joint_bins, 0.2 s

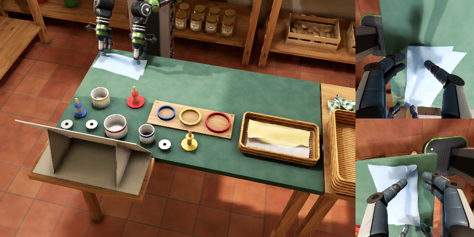R joints -32 -24 116 -24 -59 -142, 345 -99 34, 0 0 -100, -100 -1 0, 31, tips 0 -25 145, 12 23 147, -12 23 146. L joints -33 -20 114 -24 -61 -140, 360 84 34, 0 0 -100, 100 1 0, 39, tips 0 29 146, 12 -28 147, -12 -27 147. Torso joints 748. Base. Camera 1644 569 1187, -63 -14 -76, -24 97 1

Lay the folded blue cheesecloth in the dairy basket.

128 129 122 127 133 130 63 128 128 128 128 128 128 128 128 128 128 129 122 127 133 131 78 128 128 128 128 128 128 128 128 128 128 128 128 128
